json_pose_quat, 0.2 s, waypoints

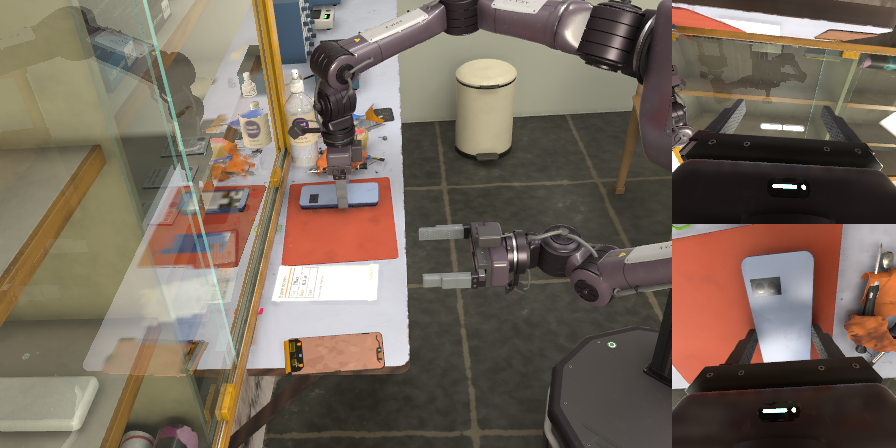R 391 -606 772, 0 0 -100, -69 -72 0, 77. L 513 -253 858, 72 -70 0, 70 72 0, 110. Camera 1150 344 1555, -50 -65 -58, -75 66 -9
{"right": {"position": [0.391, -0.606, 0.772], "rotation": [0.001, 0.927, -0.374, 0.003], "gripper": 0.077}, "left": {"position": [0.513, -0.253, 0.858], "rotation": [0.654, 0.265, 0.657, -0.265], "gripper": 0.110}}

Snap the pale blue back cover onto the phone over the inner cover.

{"right": {"position": [0.390, -0.606, 0.766], "rotation": [0.000, 0.927, -0.374, 0.002], "gripper": 0.092}, "left": {"rotation": [0.655, 0.265, 0.656, -0.265]}}
